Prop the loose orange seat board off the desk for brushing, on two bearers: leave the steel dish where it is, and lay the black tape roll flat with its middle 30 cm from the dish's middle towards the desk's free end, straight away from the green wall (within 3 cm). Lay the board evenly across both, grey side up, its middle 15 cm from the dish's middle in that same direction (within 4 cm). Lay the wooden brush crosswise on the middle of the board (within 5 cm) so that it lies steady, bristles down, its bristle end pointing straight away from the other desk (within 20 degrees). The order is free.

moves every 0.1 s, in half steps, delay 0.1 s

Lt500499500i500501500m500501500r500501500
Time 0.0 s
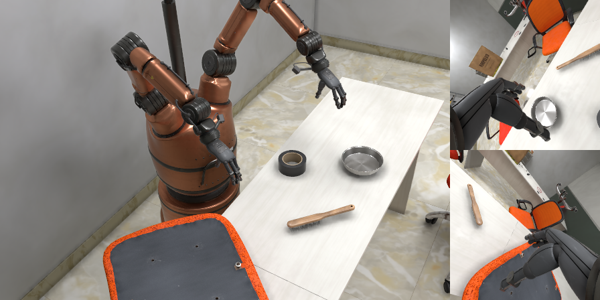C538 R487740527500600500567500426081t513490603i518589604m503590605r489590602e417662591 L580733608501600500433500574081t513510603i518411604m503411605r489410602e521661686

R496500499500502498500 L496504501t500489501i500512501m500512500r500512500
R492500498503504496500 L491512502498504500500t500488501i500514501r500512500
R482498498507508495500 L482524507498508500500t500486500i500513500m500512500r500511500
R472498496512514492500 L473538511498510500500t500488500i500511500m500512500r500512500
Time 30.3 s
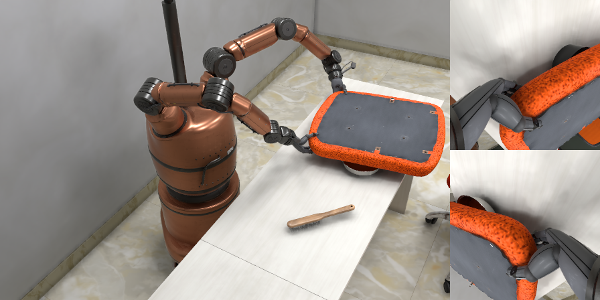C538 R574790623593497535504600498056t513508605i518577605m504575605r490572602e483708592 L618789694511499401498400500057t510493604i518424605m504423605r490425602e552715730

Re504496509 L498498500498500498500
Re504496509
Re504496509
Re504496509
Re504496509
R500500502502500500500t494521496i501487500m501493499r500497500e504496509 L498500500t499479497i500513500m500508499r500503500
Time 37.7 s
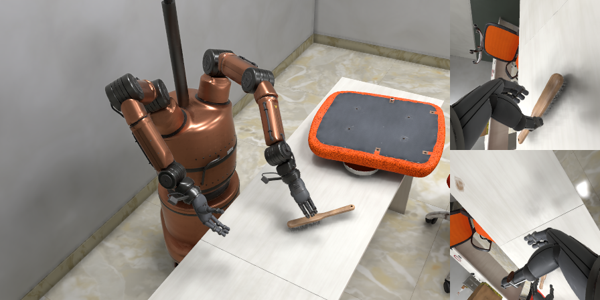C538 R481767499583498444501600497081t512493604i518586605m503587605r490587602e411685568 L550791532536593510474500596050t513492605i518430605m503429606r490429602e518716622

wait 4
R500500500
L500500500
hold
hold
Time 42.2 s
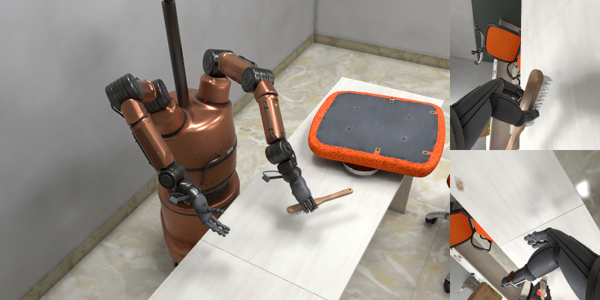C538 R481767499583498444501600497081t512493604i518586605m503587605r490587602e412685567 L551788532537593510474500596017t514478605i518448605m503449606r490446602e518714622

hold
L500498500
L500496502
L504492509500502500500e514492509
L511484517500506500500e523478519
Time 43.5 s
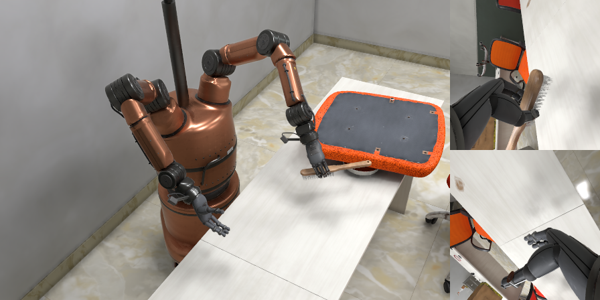C538 R481767499583498444501600497081t512493604i518586605m503587605r490587602e411685567 L569769559538593501497500600017t514478605i518448605m503449606r490446602e537690650

L555480583500522502500
L556488585500522500500
L556494585500522500500
L556498585500524500500
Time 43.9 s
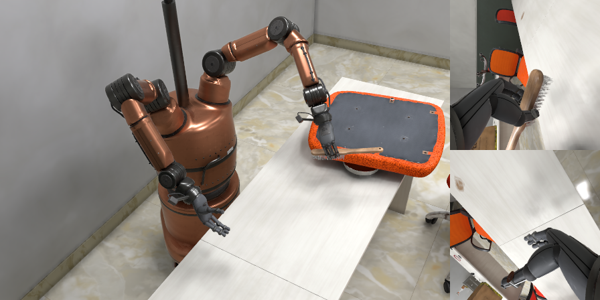C538 R481767499583498444501600497081t512493604i518586605m503587605r490587602e411685567 L581766577537593495513500599017t514478605i518448605m503449606r490446602e549691671

L560498588500524500500
L558500587500522500500t499479493i499511496m500509496r500503499e540556594
L558500587500522500500
L560498586500522500500
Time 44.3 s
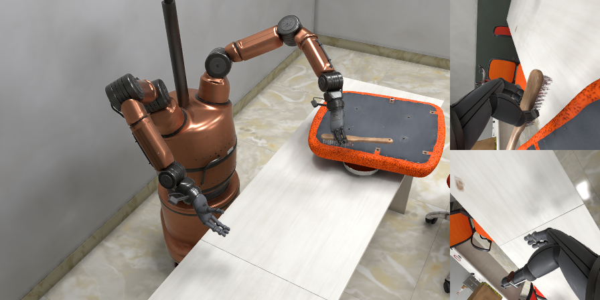C538 R481767499583498444501600497081t512493604i518586605m503587605r490587602e411685567 L594766597535593489530500595017t514478605i518448605m503449605r490446602e557702692

L560498586500524500500
L558498585500524498500
L558498585500522498500
L557498583500522500500
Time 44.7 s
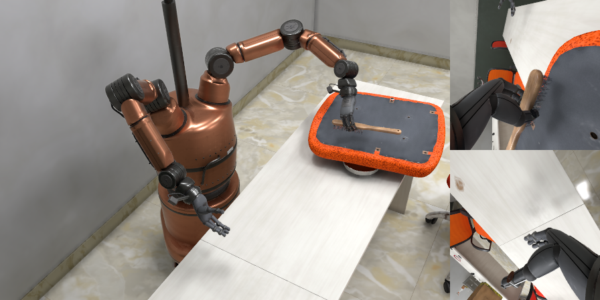C538 R481767499583498444501600497081t512493604i518586605m503587605r490587602e411685567 L607766616533593483546500589017t513478605i518448605m503449605r490446602e559712704

R500500500 L558500585500522500500
L557502583500522500500
L552508576500518498500
L547516569500514498500
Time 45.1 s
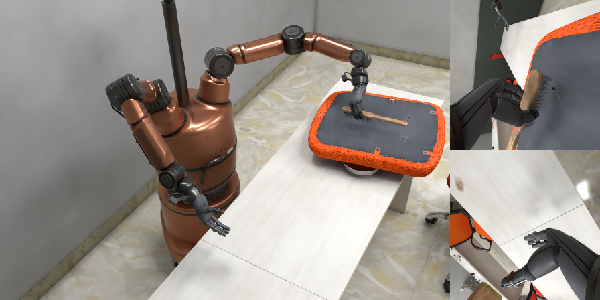C538 R481767499583498444501600497081t512493604i518586605m503587605r490587602e412685567 L619767634530593478559500581017t513478605i518448605m503449605r490446602e561720706

L538526555500508500500
L528532541500504500500
L519528528
L511522517t498480494
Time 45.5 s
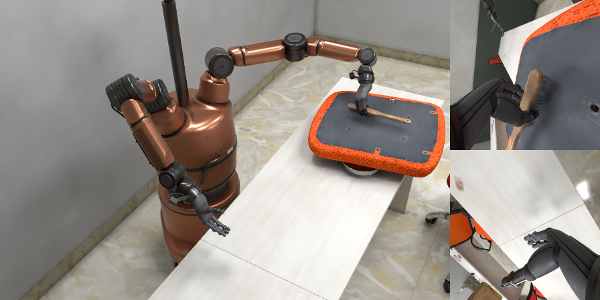C538 R481767499583498444501600497081t512493604i518586605m503587605r490587602e412685567 L626774644529593476563500578017t513478605i518448605m503449605r490446602e562726703

L505512507
hold
hold
hold
hold
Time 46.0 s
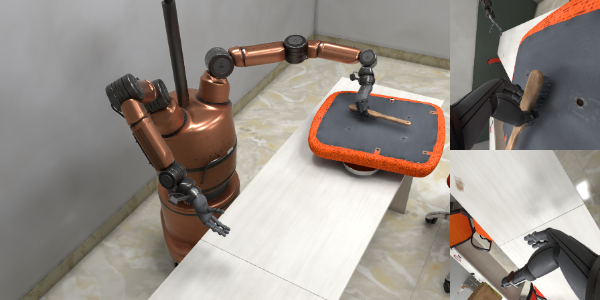C538 R481767499583498444501600497081t512493604i518586605m503587605r490587602e412685567 L626775645529593477563500578018t513478605i518448605m503449605r490446602e562727702

hold
L500496500
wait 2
Lm501510495
hold
L500502500
L500506500
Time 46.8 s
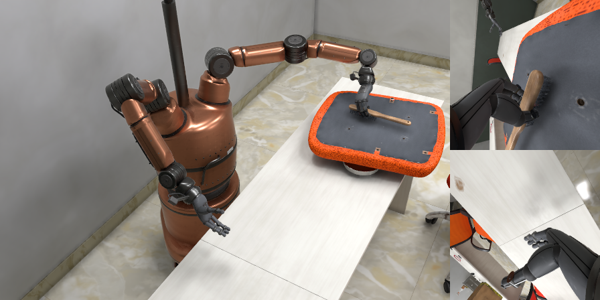C538 R481767499583498444501600497081t512493604i518586605m503587605r490587602e412685567 L627775645529593477563500578018t513479605i518448605m503449605r490446602e562727702

L498510500
L500510500
L500510500
L500510500
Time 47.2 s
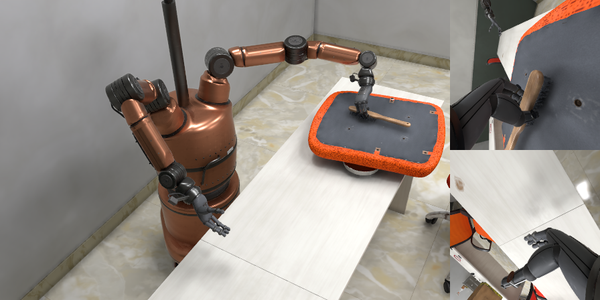C538 R481767499583498444501600497081t512493604i518586605m503587605r490587602e412685567 L627777645529593477563500578018t513479605i518448605m503449605r490446602e562728702

L500510502
L500498502
hold
Lt501479493i499509497
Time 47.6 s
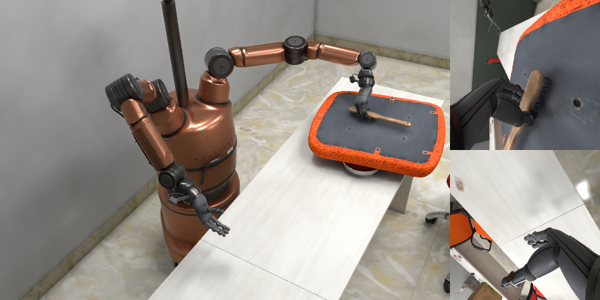C538 R481767499583498444501600497081t512493604i518586605m503587605r490587602e412685567 L627777645529593477563500578017t512479605i518449605m503449605r490446602e562728702

hold
hold
hold
Lt500489497i500505498m501505498r500501500
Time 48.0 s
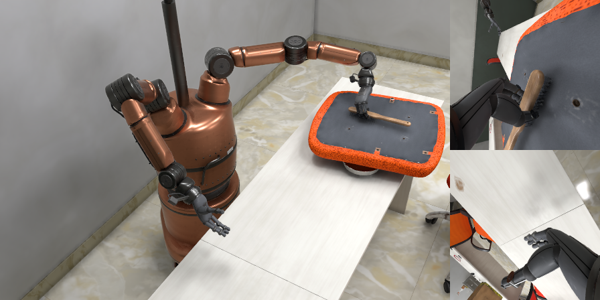C538 R481767499583498444501600497081t512493604i518586605m503587605r490587602e412685567 L626777645529593477563500578017t513478605i517448605m503449605r490446602e562728702

Lt499500500i500501500m500501500r500499500
Lt500502500i500498500m500498500r500498500
Lt500504500i500496500m500496500r500496500
Lt500509500i500488500m500487500r500490500
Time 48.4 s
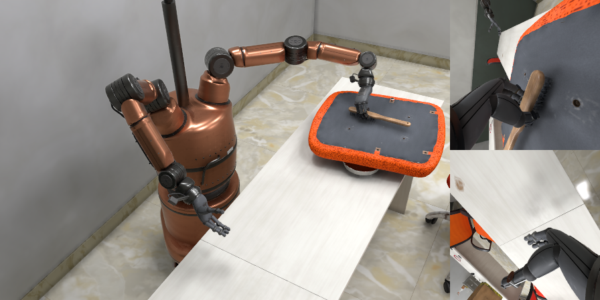C538 R481767499583498444501600497081t512493604i518586605m503587605r490587602e412685567 L626777645529593477563500578022t513481605i517447605m503447605r489445602e562728702

Lt500513499i500484500m500482499r500489500
Lt500508500m500486500r500489500
Lt500503500m501494500
hold
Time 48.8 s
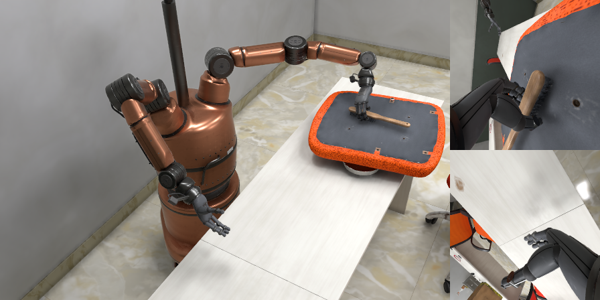C538 R481767499583498444501600497081t512493604i518586605m503587605r490587602e412685567 L626777645529593477563500578049t513492604i517431605m503430605r489432602e562728702

hold
L498496500t500502500i500498500m500498500r500497500
L498490502
L497478504t500501500
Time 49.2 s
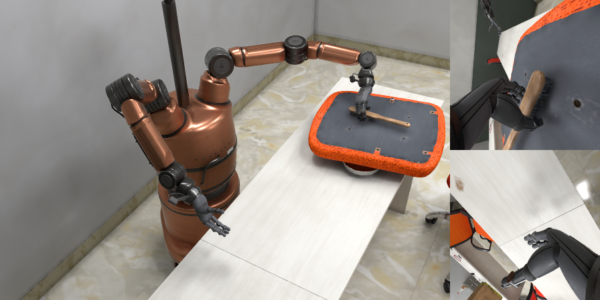C538 R481767499583498444501600497081t512493604i518586605m503587605r490587602e412685567 L626776645529593477563500578051t512493605i517429605m504429605r489428602e562727702

L495466505
L488454510t500509500i500491500m500491500r500491500
L480444518
L472438527
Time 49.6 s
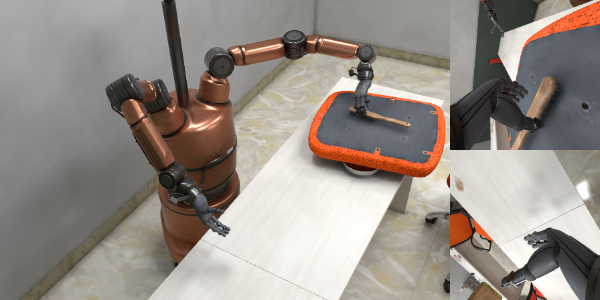C538 R481767499583498444501600497081t512493604i518586605m503587605r490587602e412685567 L624767647529593477563500578065t512499605i517422605m503422605r489421602e560721708

L463438533
L456440536
L455442540500502500500
L457450538
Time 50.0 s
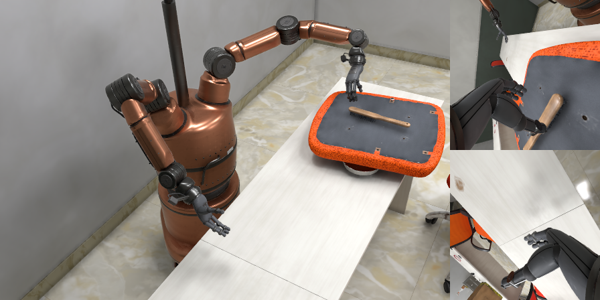C538 R481767499583498444501600497081t512493604i518586605m503587605r490587602e412685567 L615753655530593477563500578070t512502605i517420605m503420605r489419602e554709721

L465460532e473472541
L475472521
hold
hold
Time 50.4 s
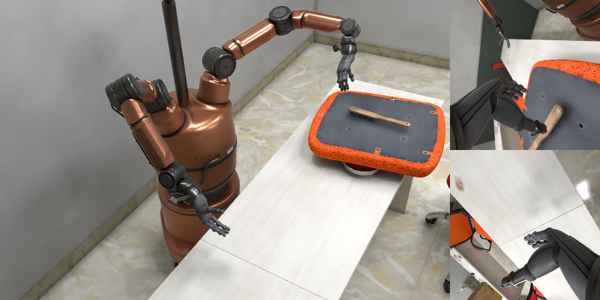C538 R481767499583498444501600497081t512493604i518586605m503587605r490587602e412685567 L609747659530593476563500578070t512502605i517420605m503420605r489419602e550705727

hold
hold
hold
L500500502
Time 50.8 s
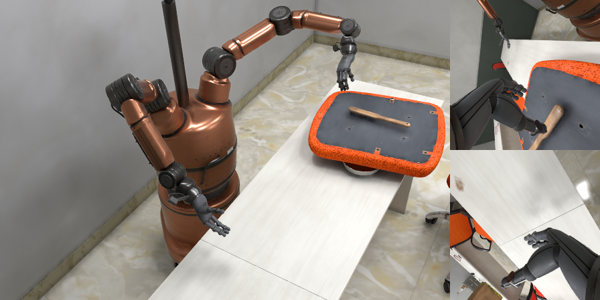C538 R481767499583498444501600497081t512493604i518586605m503587605r490587602e412685567 L610747659529593476563500578070t512502605i517420605m503420605r489419602e550705727

hold
hold
hold
hold
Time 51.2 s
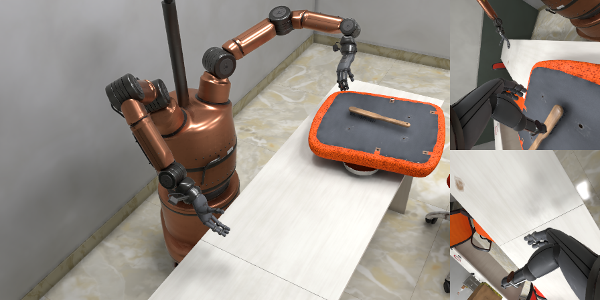C538 R481767499583498444501600497081t512493604i518586605m503587605r490587602e412685567 L610747660529593476563500578070t512502605i517420605m503420605r489419602e550705727

hold
hold
hold
hold
